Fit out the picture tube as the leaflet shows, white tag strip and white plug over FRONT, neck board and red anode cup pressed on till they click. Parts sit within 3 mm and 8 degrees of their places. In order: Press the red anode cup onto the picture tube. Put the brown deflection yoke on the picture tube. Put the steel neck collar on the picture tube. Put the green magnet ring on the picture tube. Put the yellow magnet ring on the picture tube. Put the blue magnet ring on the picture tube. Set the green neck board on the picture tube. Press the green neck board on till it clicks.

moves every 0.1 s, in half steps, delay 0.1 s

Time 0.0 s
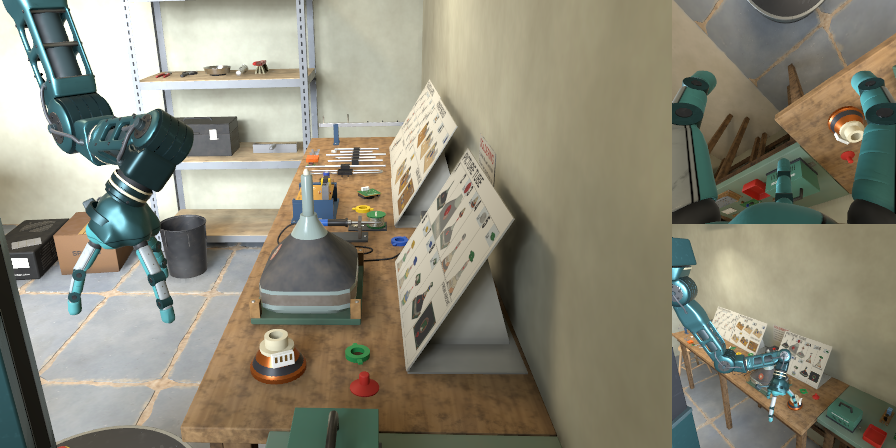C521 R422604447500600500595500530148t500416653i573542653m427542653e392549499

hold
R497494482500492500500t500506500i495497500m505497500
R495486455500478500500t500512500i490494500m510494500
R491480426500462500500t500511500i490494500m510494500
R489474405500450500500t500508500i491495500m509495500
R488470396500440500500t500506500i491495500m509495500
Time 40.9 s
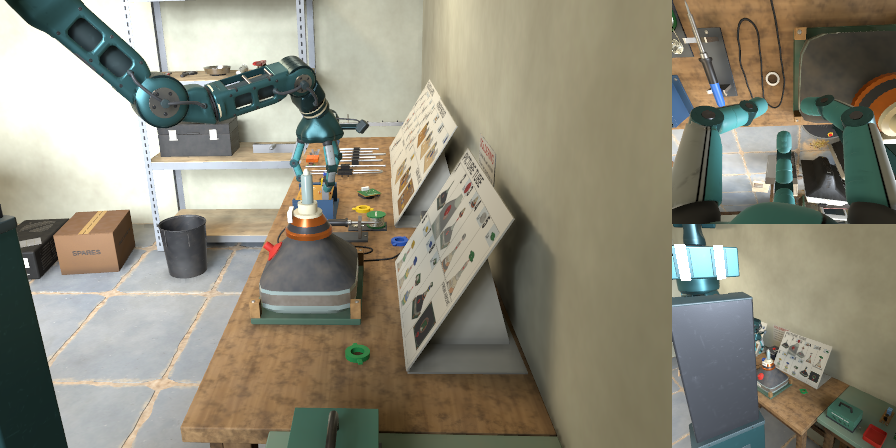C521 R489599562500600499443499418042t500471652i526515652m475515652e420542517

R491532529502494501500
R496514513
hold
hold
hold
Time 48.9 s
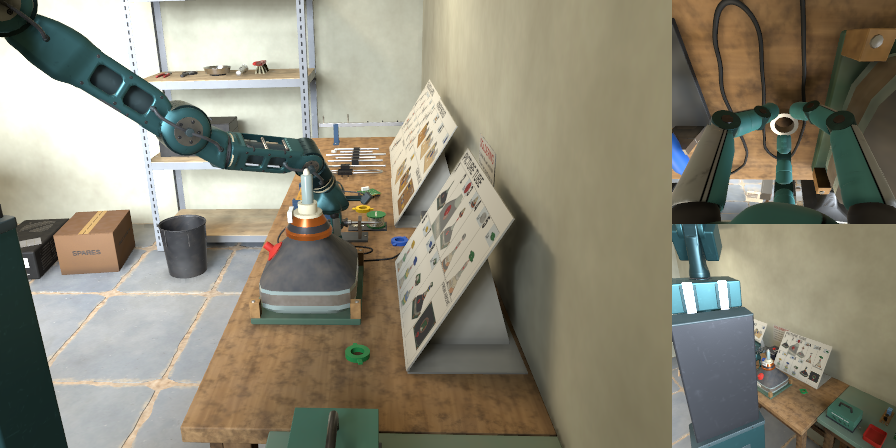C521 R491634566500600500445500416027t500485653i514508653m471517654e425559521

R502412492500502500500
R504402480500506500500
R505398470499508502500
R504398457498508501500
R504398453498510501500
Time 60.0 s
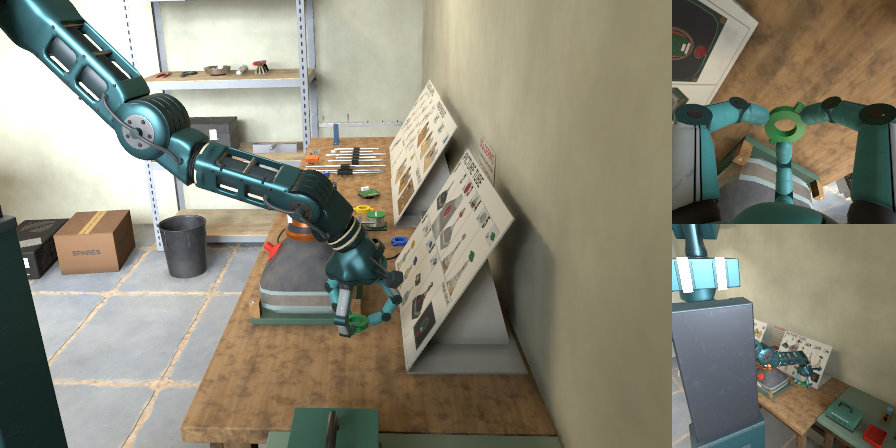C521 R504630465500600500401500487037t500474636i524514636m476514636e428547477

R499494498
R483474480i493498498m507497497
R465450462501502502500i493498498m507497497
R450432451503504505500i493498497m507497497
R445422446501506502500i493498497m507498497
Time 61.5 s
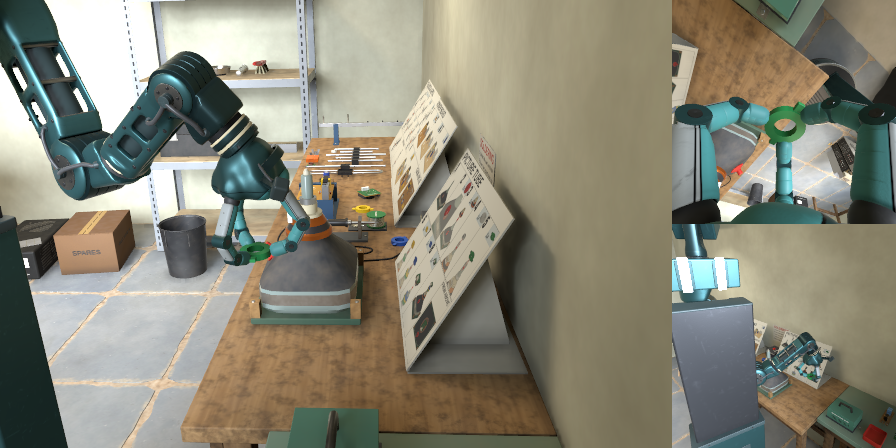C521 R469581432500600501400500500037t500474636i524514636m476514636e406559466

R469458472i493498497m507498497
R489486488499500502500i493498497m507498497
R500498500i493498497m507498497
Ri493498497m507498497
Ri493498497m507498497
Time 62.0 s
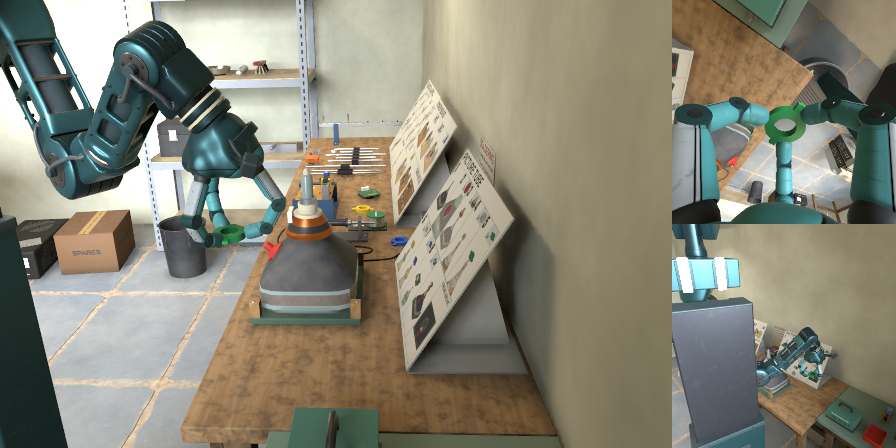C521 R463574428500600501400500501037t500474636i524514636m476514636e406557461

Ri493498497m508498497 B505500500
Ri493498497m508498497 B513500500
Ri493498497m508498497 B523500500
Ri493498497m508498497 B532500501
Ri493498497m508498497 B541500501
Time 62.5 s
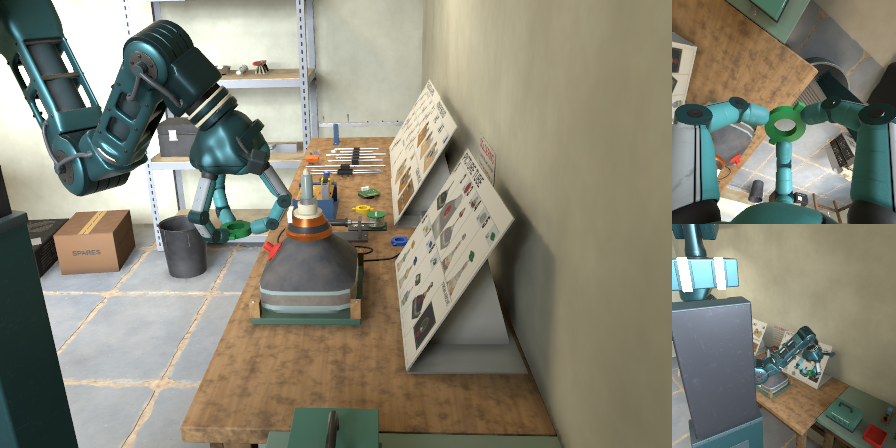C521 R465574433500600501400500501037t500474636i524514636m476514636e408556466

Ri492498497m508498497 B549500501
Ri492498497m508498497 B556500501
Ri492498497m508498497 B561500501
Ri493498497m508498497 B565500501
R501500502i493498497m508498497 B569500501
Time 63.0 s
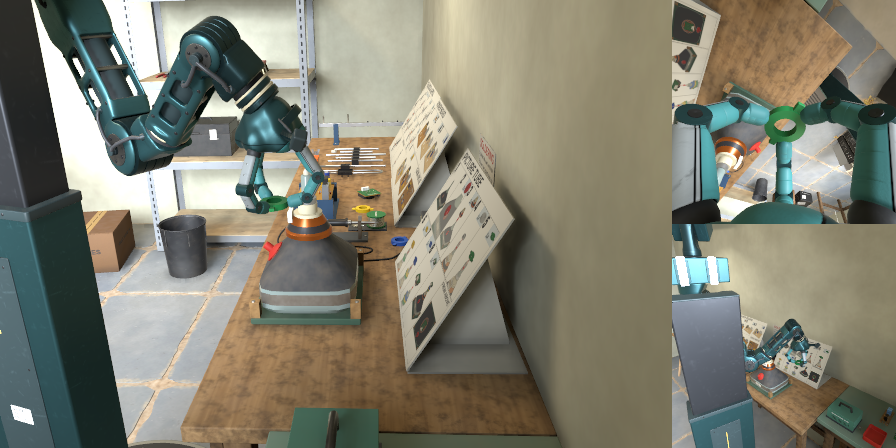C521 R478574463500600501400500500037t500474636i524514636m476514636e420556497

Ri492498497m508498497 B571500501
Ri492498497m508498497 B571500501
Ri492498497m508498497 B571500501
Ri492498497m508498497 B569500501
Ri492498497m508498497 B566500501
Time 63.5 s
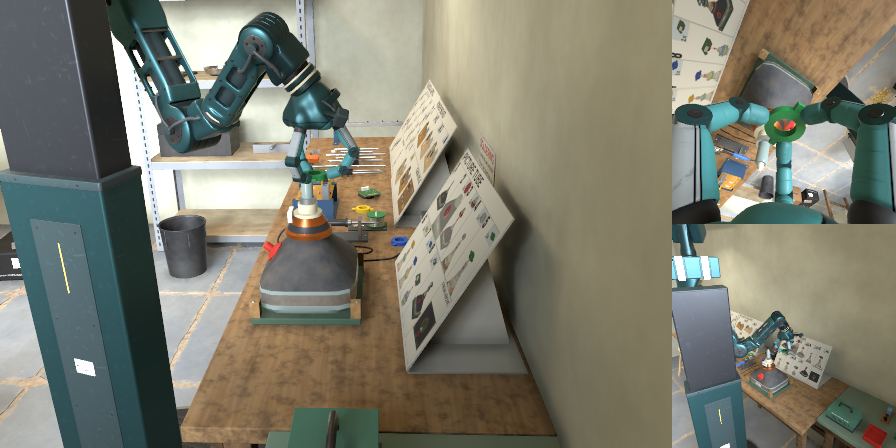C521 R490574496500600501400500500037t500474636i524514636m476514636e431556525

Ri492498497m508498497 B561500501
Ri492498497m508498497 B555500501
Ri492498497m508498497 B548500501
Ri492499497m508498497 B541500501
Ri492499497m508498497 B533500501
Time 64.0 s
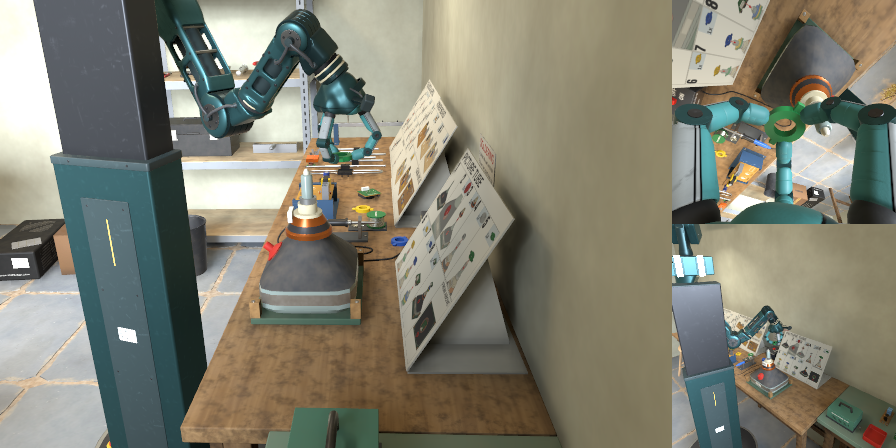C521 R502574526500600501400500500037t500474636i524514636m476514636e444556558

Ri492499497m508498497 B524500500
Rt500503499i492499497m508498497 B514500500
Ri492499497m508498497
Ri492499496m508498496
Ri492499496m508498496
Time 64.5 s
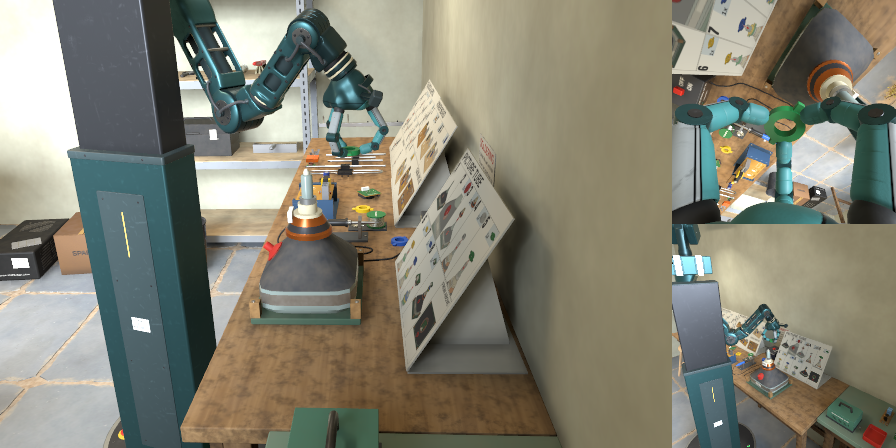C521 R505574532500600501400500500037t500474636i524514636m476514636e447556565

Ri492499496m508498496
Ri493499497m507499497
Ri493499497m507499497
Rt500503498i493499497m508499497
Ri492499497m508498497
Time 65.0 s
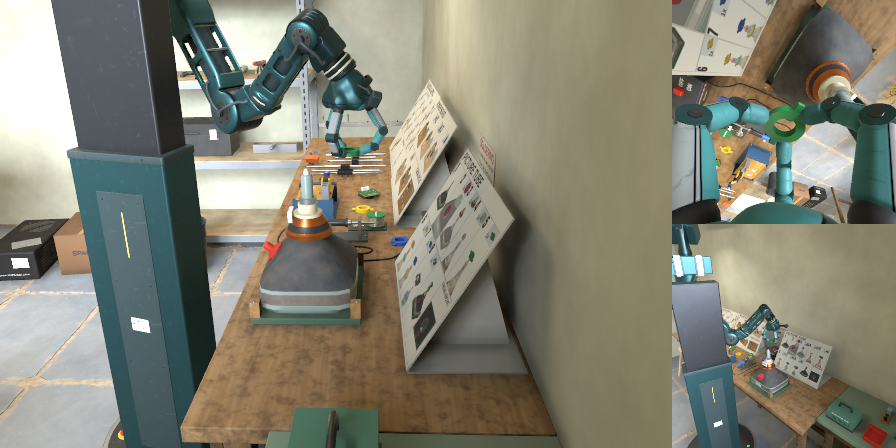C521 R504574532500600501400500500037t500474636i524514636m476514636e447556565

Ri492499497m508498497
Ri493499497m508498496
Ri493499498m508498497
R477496487500504500500i493499497m508498497
R443492468498508499500i492499497m508498497
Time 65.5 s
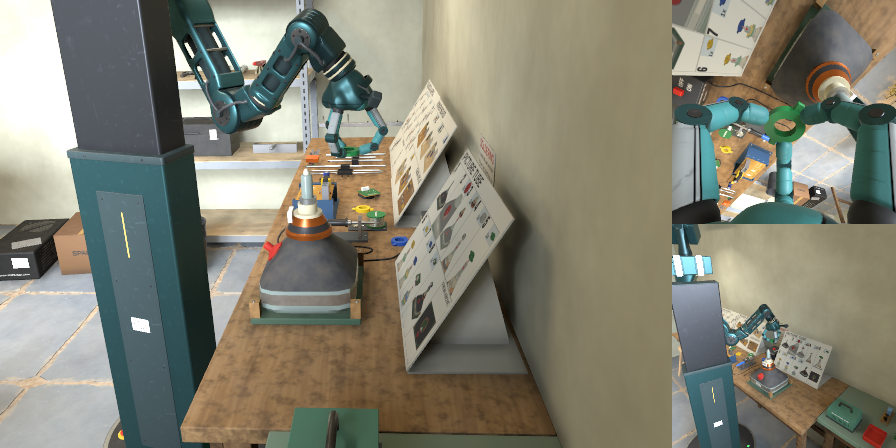C521 R503574531500600501400500501037t500474636i524514636m476514636e446557564

R415496458498510499500i492499497m508498497
R405506461498508499500i492499497m508498497
R430510477i492499497m508499497
R469506493i492499497m508499497
R496500501499500502500i492499497m508499497
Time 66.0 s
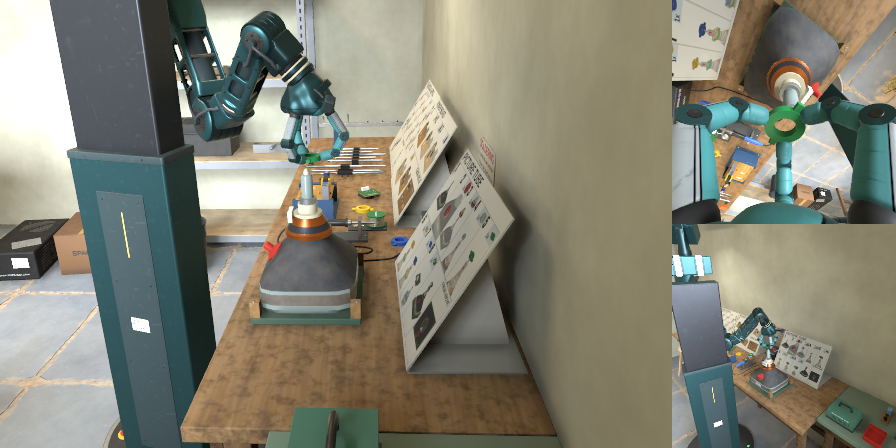C521 R485574523501600500400501506037t500474636i524514636m476514636e436560563

R504500501i492499497m508499497
Ri492499497m508499497
Ri492499497m508499497
Ri492499497m508499497
R498500499i492499497m508499497
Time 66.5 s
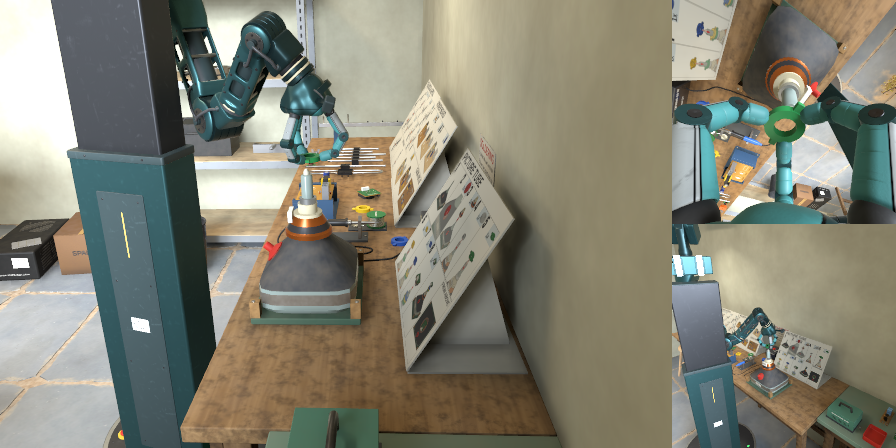C521 R485575523500600500400500506037t500474636i524514636m476514636e436560563

R498500499i492499497m508499497
Ri492499497m508499497
Ri492499497m508499497
Ri492499497m508499497
R498502499i492499497m508499497
R495512496500498500500i492499497m508499497
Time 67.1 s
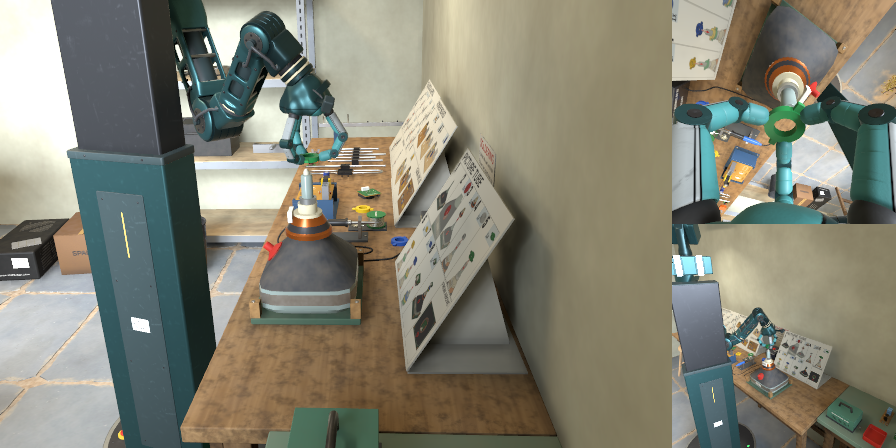C521 R485575523500600500400500506037t500474636i524514636m476514636e436560563

R493520494i492499497m508499497
R495524496i492499497m508499497
R498522499i492499497m508499497
R500520500i492499497m508499497
R500520500i492499497m508499497
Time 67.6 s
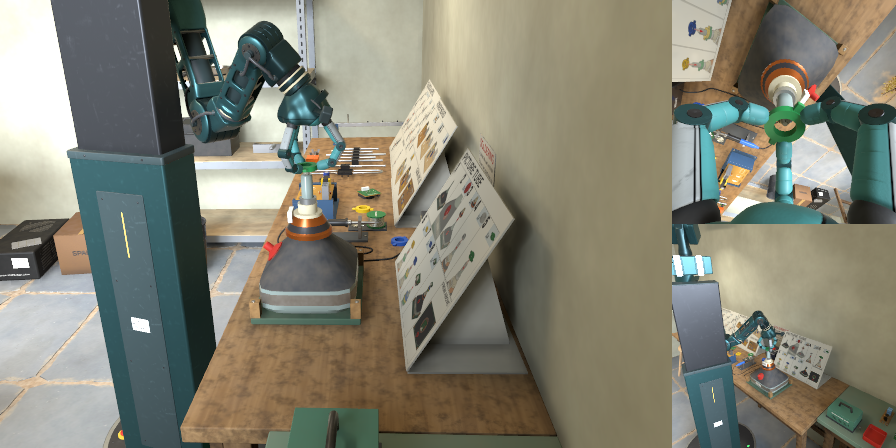C521 R484579522500600500400500505037t500474636i524514636m476514636e434561565

R500520500i492499497m508499497
R500520500i492499497m508499497
R500528500i492499497m508499498
R501534498i492499497m508499498
R501536498i492499497m508499497
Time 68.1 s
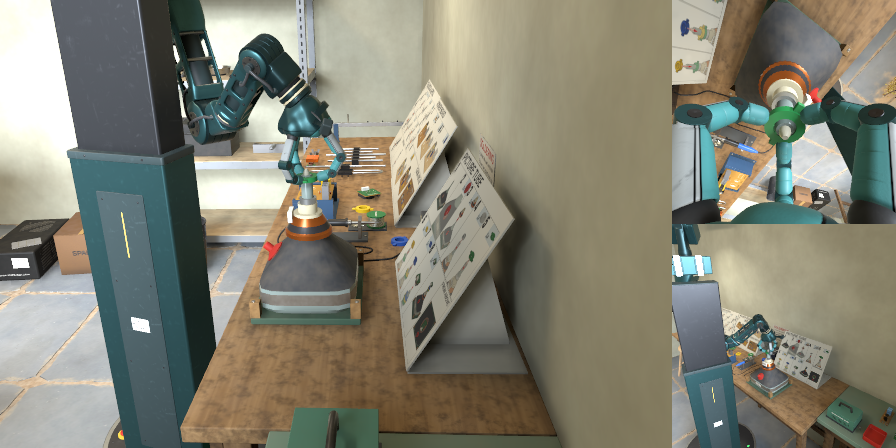C521 R484586522500600500400500505037t500474636i524514636m476514636e432563568

R501532498i492499497m508499497
R500526500i492499497m508499497
R500516500i492499497m508499497
R501508498i492499497m509499496
Ri492499497m508499496
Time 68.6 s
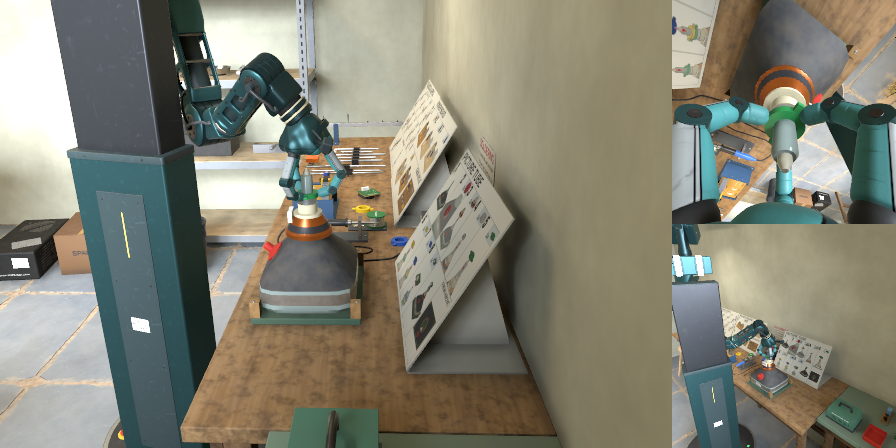C521 R484593522500600500400500505037t500474636i523513636m476514636e430564570

Ri492499497m508499497
Ri492499497m508499497
Rt500502499i495499498m505499498
Rt500501500i499500500m501500500
Rt500499500i501500500m499500500
Rt500498500i501501500
R500500500t500498500i502501500m499501500
Rt500497500i502501500m498501500
Rt500496500i503502501m497502502
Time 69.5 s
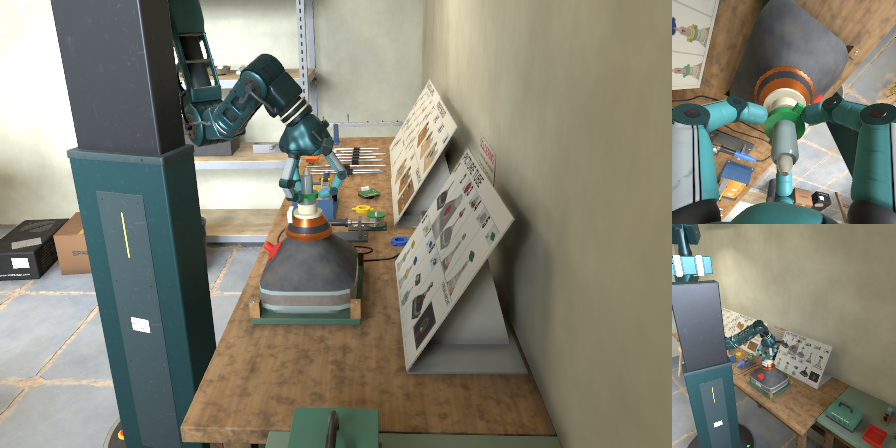C521 R484593522500600499400500505041t500472636i525514636m474515636e430564570

Rt500497501
Rt500498501i502501501m499501501
Rt500498501
Rt500499501
R500498500
R500490500
R500470500
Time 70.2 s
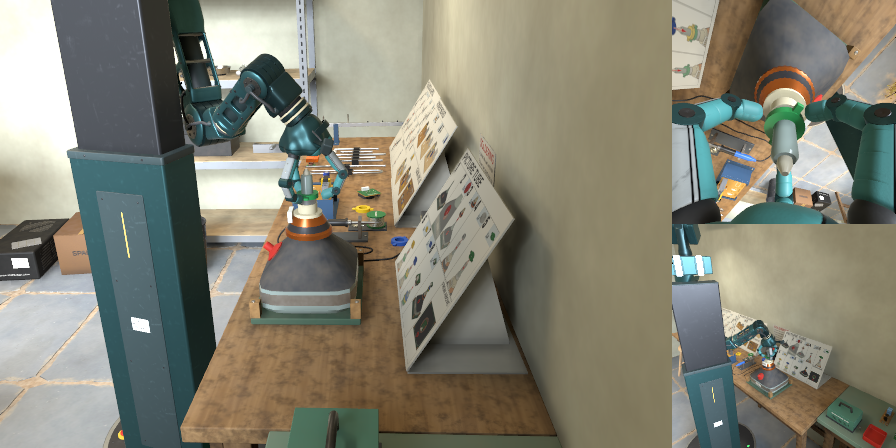C521 R484593522500600500400500505049t500467638i528516637m471516638e430564570

R500450500
R500432500
R501426504500498500500
R501434517499494502500
R505448533499490502500
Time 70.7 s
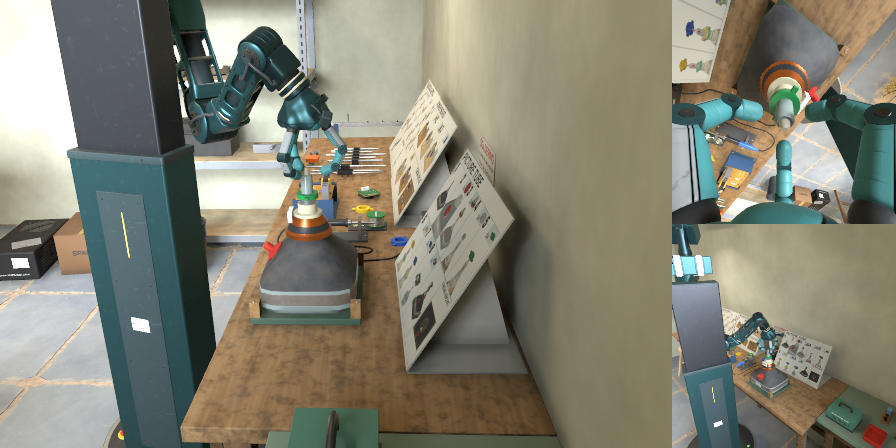C521 R484579522500600499400500505049t500467638i528516637m471516638e434561565

R512468552499486502500
R517488568499482502500
R521506584499478502500
R523518590499474502500
R525528595500470500500
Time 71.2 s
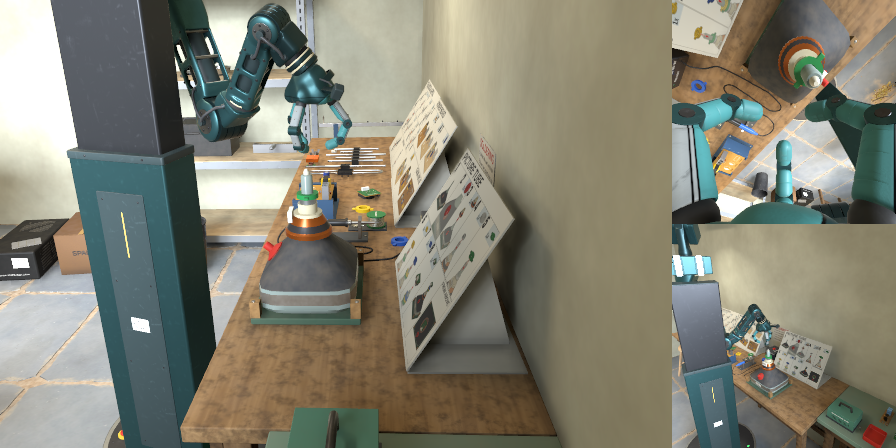C521 R488573539499600498401499488049t500467638i528516637m471516638e437563571

R529534599500468500500
R528538600500468500500
R529542599502466501500
R527546596502466501500
R528548594502464501500
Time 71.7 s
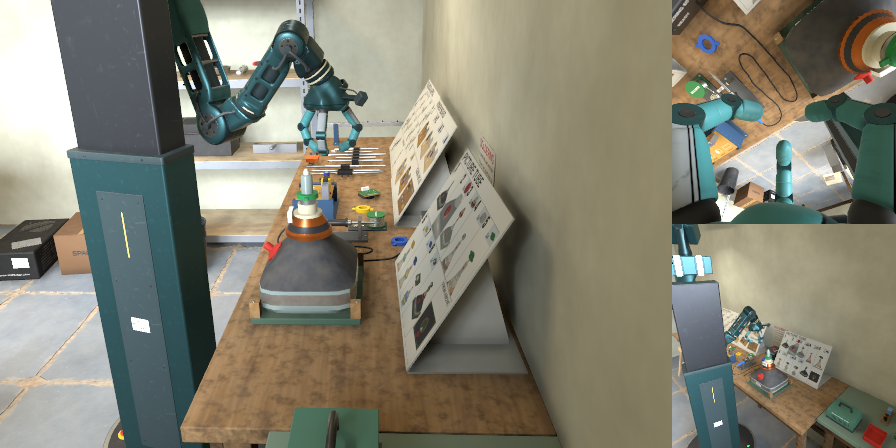C521 R494581563499600497407498462049t500467638i528516637m471516638e434566582

R528550594502462501500
R530550595502462501500
R528552594502462499500
R528552594502462499500
R526552594502462501500
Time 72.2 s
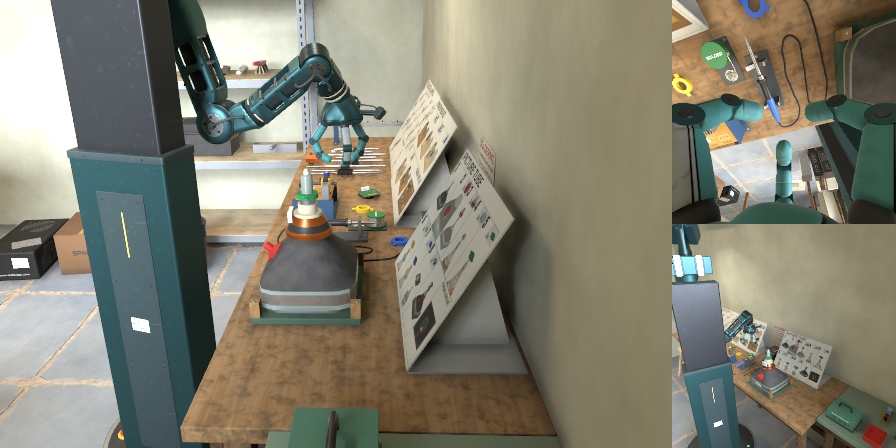C521 R502596590499600497428497431049t500467638i528516637m471516638e432567591

R529552592504464501500
R529554592504464499500
R529554592502466499500
R527554592502468499500
R525554591502468499500
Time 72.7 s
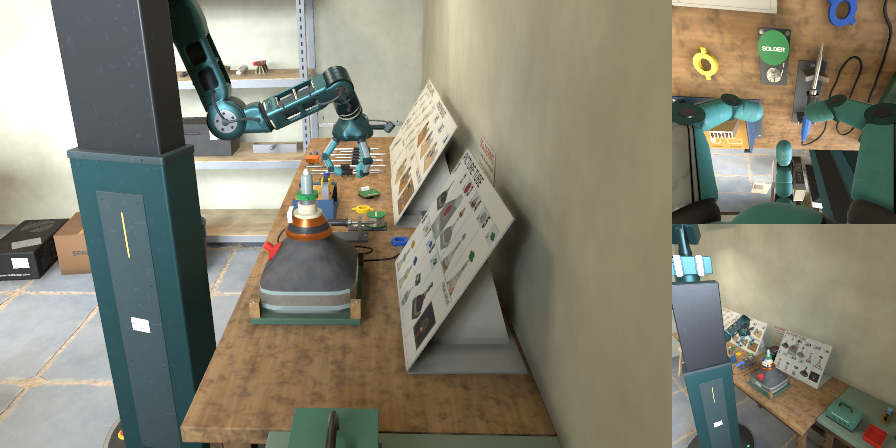C521 R509610615499600497454497411049t500467638i528516637m471516638e438566597

R525554591504470499500
R525552591504474499500
R521550584502478499500
R517546574502480499500
R513540562502484499500
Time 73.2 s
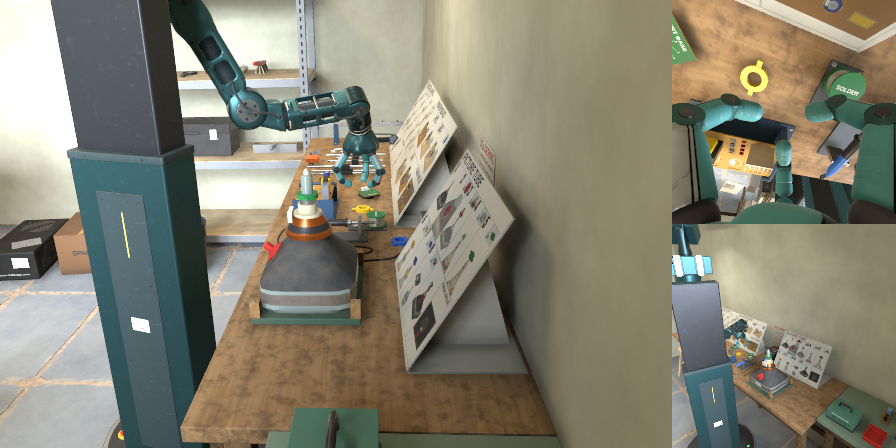C521 R515624638499600499477498403049t500467638i528516637m471516638e449560605

R507530546503490497500
R503516524
hold
R501498498500500500500
R501498498
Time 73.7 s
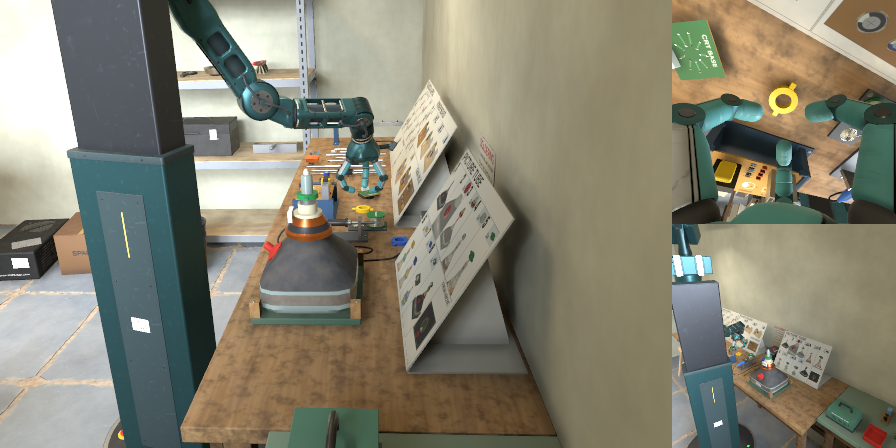C521 R516630647500600500484500401049t500467638i528516637m471516638e452558608

hold
R500506500500498500500
R500522500500492500500
R498538501500488500500
R498546501500490500500
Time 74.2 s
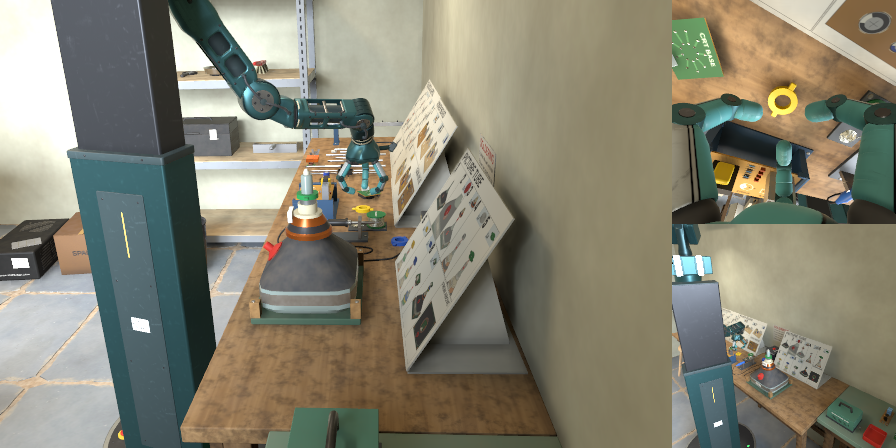C521 R516633647500600500487499401049t500467638i528516637m471516638e454557609

R499546502501492498500
R500544500
R500536500500498500500
R500524500
R500514500
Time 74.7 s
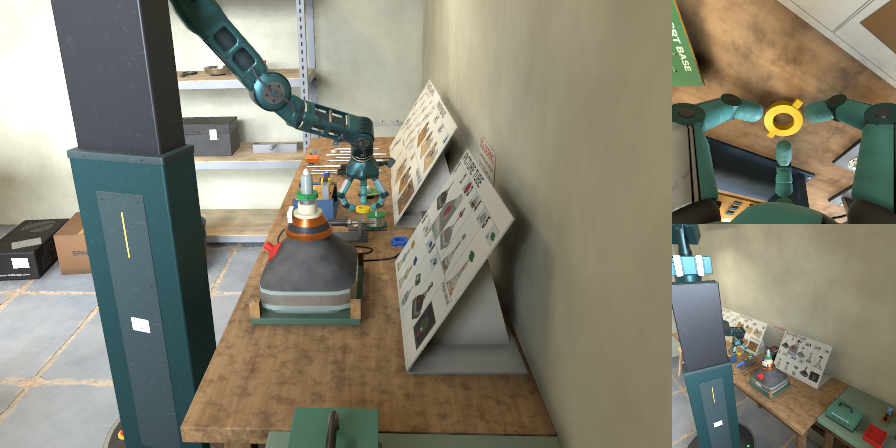C521 R516644647500600499492499400049t500467638i528516637m471516638e461552611

hold
hold
Rt500500499i500500499m501500499
R498502499t500505499i496498499m504498499
hold
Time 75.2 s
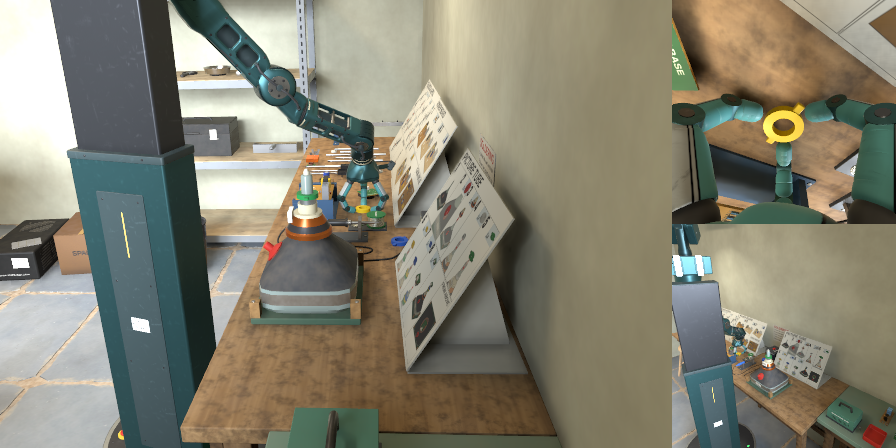C521 R516645647500600500492500400048t500467637i528516637m472516637e462551612

Ri496497500m505497500
Rt500504500i496498500m504498500
Rt500501500i496498500m501500500
Rt500502499i498499499m502499499
Rt500503498i496498497m505497497
Rt500505497i495497496m507496496
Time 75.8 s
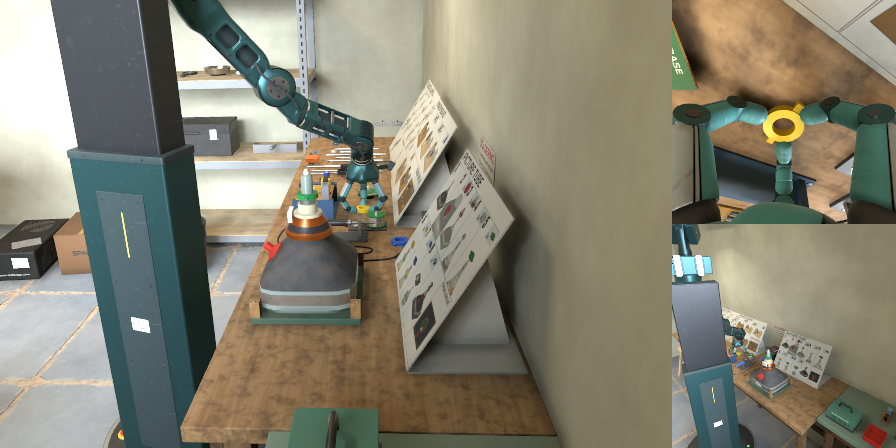C521 R516645647500600500492500400038t500472637i523514637m476514637e462551612

Rt500503499i496498498m504497498
Rt500503499
hold
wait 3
R501500502
hold
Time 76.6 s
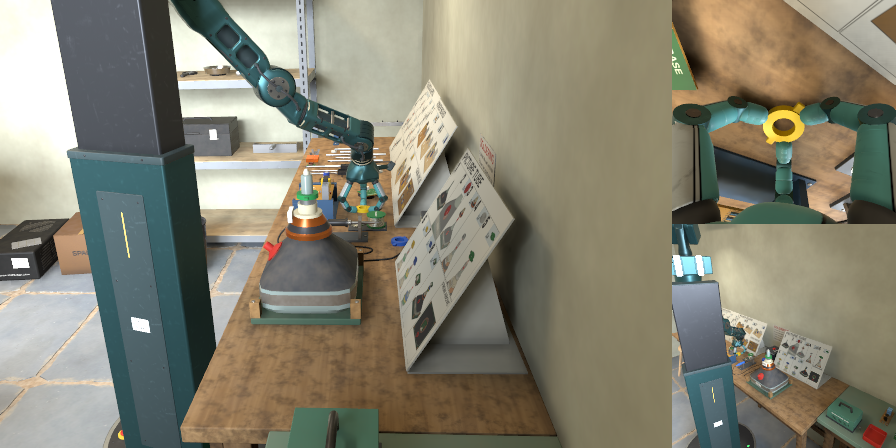C521 R516645647500600500492500400037t500473636i523513636m476514636e462551612

hold
Ri496497498m505497498
Rt500504498
hold
R502494501
R502484501i495497497
R500468500m505497497
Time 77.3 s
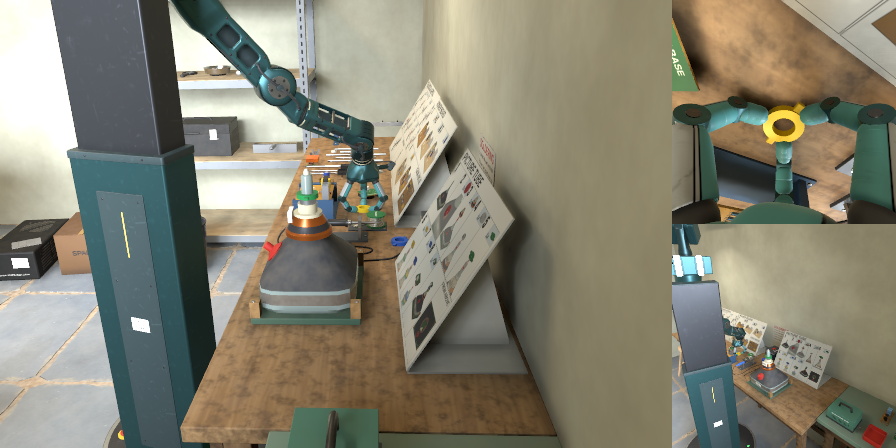C521 R516644647500600500492500400037t500473636i523513636m477514636e461552611

R498452499
R499436481500504500500i495497498
R499428456499508502500
R496426432501514504500
R491428420499518504500
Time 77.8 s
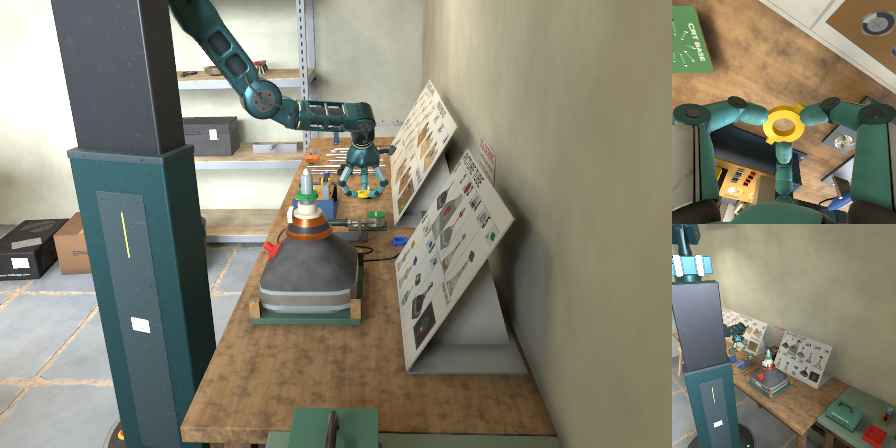C521 R516629641500600500488500401037t500473636i523513636m477513636e451559605

R484434414499522504500
R479438410499526504500
R476442407498530501500
R475442405498534501500
R474446406498536501500
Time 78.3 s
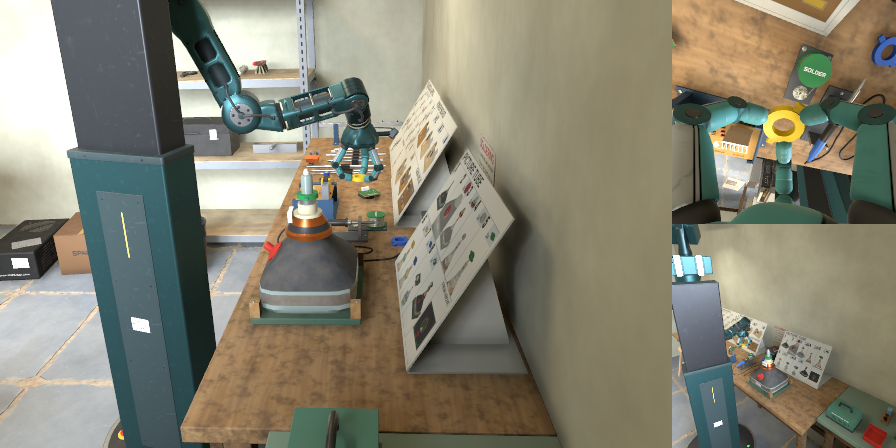C521 R511612618498600500466499406037t500473636i523513636m477513636e440565596

R474448406498538501500
R473448404498540501500
R471448403498540501500
R470450405498540501500
R472450406498542499500
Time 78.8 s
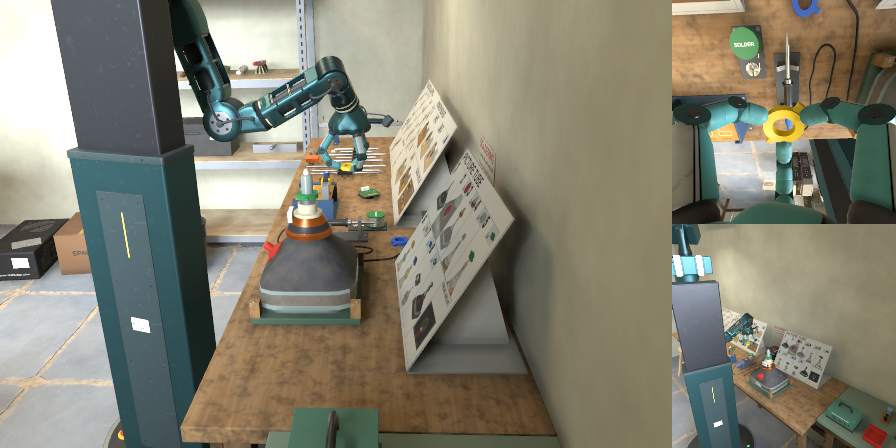C521 R504598593498600500436498424037t500473636i523513636m477513636e434567590

R473450404496542499500
R471452403496542501500
R471452403498540501500
R473452404498540499500
R471454403498538499500
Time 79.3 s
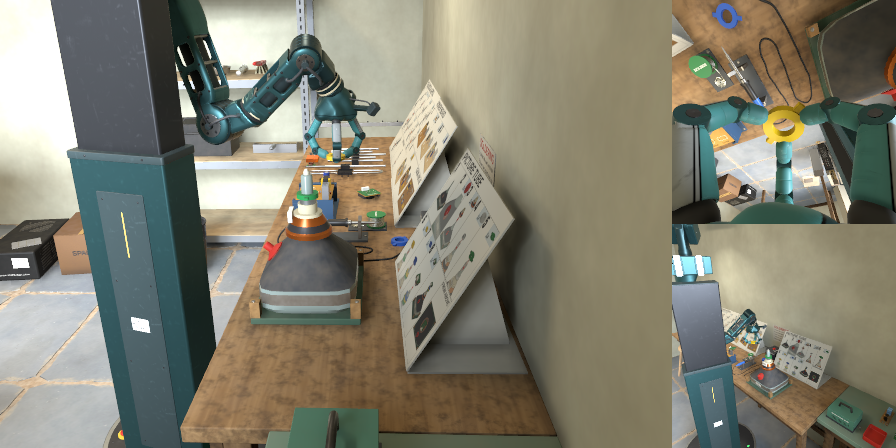C521 R497586570498600499414498450037t500473636i523513636m477513636e434566584

R471456401498538499500
R469460401498534499500
R470464399498532499500
R472470400498528499500
R472478400498524499500
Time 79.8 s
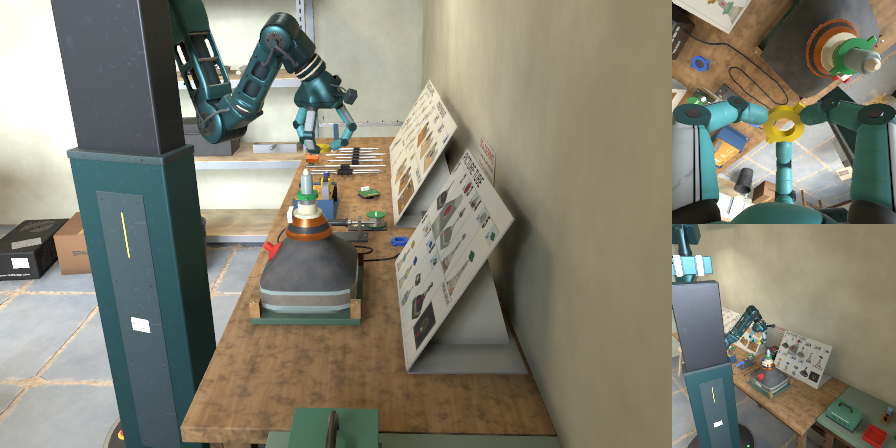C521 R488574541499600499401499484037t500473636i523513636m477513636e437562569

R475494409500520500500
R481510423501516498500
R489514453501510498500
R495506482
hold
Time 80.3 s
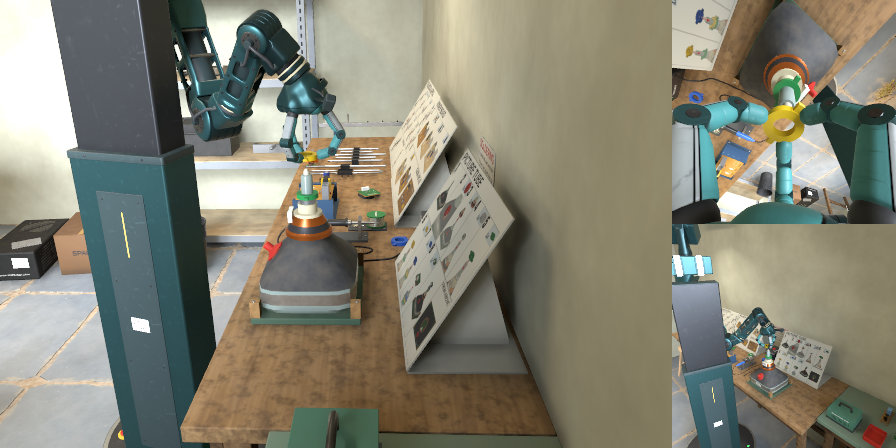C521 R484574522500600501400500498037t500473636i523513636m477513636e436560562

hold
R500512500
R501522498
R501526498
R500524500
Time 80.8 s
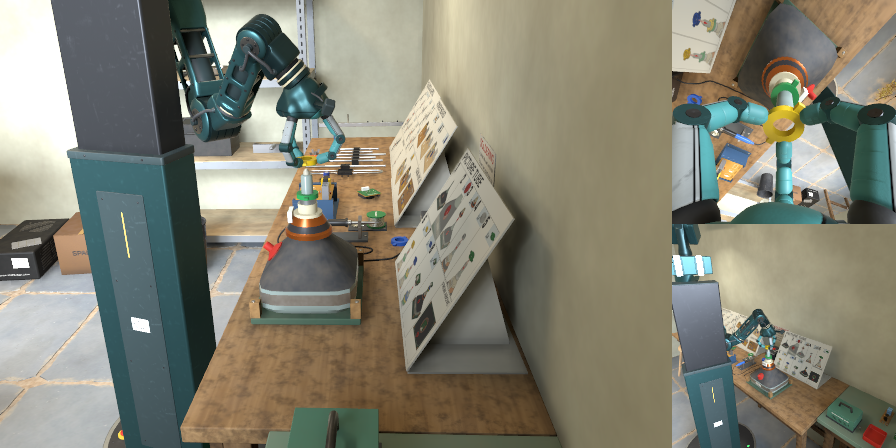C521 R484577522500600500400500498037t500473636i523513636m477513636e434561563

R500522500
R500520500
R500518500
R499520502
R500532500
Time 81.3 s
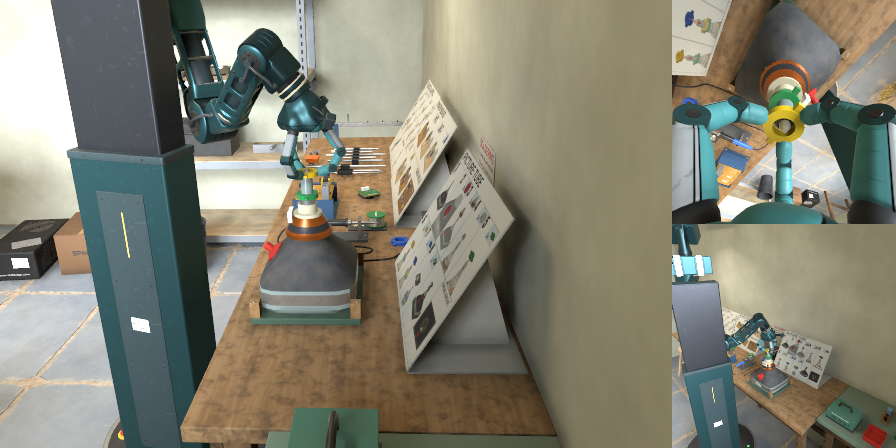C521 R484583522500600500400500498037t500473636i523513636m477513636e433562566

R500542500
R500536500
R500522500
hold
R500502500
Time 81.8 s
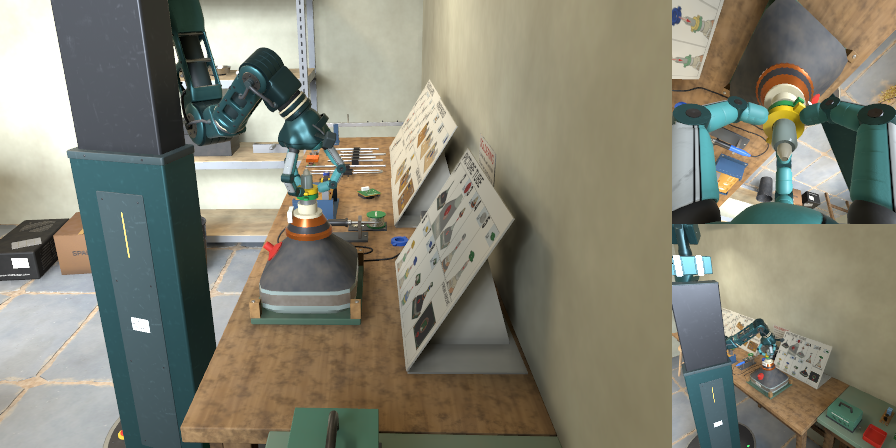C521 R484590522500600500400500498037t500473636i523513636m477513636e431564568

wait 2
Rt500502499i497498499m502498499
Rt500499500i499500500m501500500
Ri501500500m499500500
Rt500498500i502501500m499501500
Rt500498500i502501500m498501500
Rt500497500i503501500m498501500
Rm498501500
Ri502501500
